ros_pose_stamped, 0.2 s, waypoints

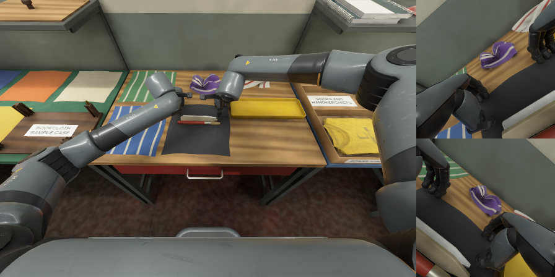R 640 -48 797, 0 3 -100, 100 1 0, 38, tips 16 20 124, 26 74 125, 6 74 125, -15 74 121. L 649 128 798, 1 -4 -100, -100 0 -1, 39, tips 16 -19 124, 26 -75 125, 6 -75 125, -15 -75 121. Base. Head 0 55. Camera 122 0 1303, 57 0 -82, 0 -100 0
right_pose: {position: {x: 0.6403, y: -0.0482, z: 0.7968}, orientation: {x: -0.704, y: -0.710, z: -0.011, w: 0.011}}
right_gripper: {position: 0.0379}
right_thumb: {thumb_x: 0.0164, thumb_y: 0.0196, thumb_z: 0.1240}
right_index: {index_x: 0.0260, index_y: 0.0742, index_z: 0.1249}
right_middle: {middle_x: 0.0056, middle_y: 0.0739, middle_z: 0.1247}
right_ring: {ring_x: -0.0150, ring_y: 0.0736, ring_z: 0.1214}
left_pose: {position: {x: 0.6492, y: 0.1279, z: 0.7978}, orientation: {x: 0.707, y: -0.707, z: 0.015, w: 0.009}}
left_gripper: {position: 0.0394}
left_thumb: {thumb_x: 0.0164, thumb_y: -0.0189, thumb_z: 0.1235}
left_index: {index_x: 0.0261, index_y: -0.0749, index_z: 0.1248}
left_middle: {middle_x: 0.0056, middle_y: -0.0748, middle_z: 0.1246}
left_ring: {ring_x: -0.0151, ring_y: -0.0754, ring_z: 0.1209}
base: {forward: 0.0000, left: 0.0000, turn_left: 0.000}
head: {pan: -0.001, tilt: 0.959}

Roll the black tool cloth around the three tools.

right_pose: {position: {x: 0.6394, y: -0.0481, z: 0.7946}, orientation: {x: -0.704, y: -0.710, z: -0.010, w: 0.012}}
right_gripper: {position: 0.0376}
right_thumb: {thumb_x: 0.0165, thumb_y: 0.0201, thumb_z: 0.1240}
right_index: {index_x: 0.0259, index_y: 0.0743, index_z: 0.1249}
right_middle: {middle_x: 0.0056, middle_y: 0.0735, middle_z: 0.1249}
right_ring: {ring_x: -0.0149, ring_y: 0.0737, ring_z: 0.1214}
left_pose: {position: {x: 0.6497, y: 0.1279, z: 0.7979}, orientation: {x: 0.707, y: -0.707, z: 0.016, w: 0.009}}
left_gripper: {position: 0.0398}
left_thumb: {thumb_x: 0.0166, thumb_y: -0.0192, thumb_z: 0.1235}
left_index: {index_x: 0.0262, index_y: -0.0747, index_z: 0.1248}
left_middle: {middle_x: 0.0056, middle_y: -0.0749, middle_z: 0.1246}
left_ring: {ring_x: -0.0151, ring_y: -0.0756, ring_z: 0.1209}
base: {forward: -0.0001, left: 0.0000, turn_left: 0.000}
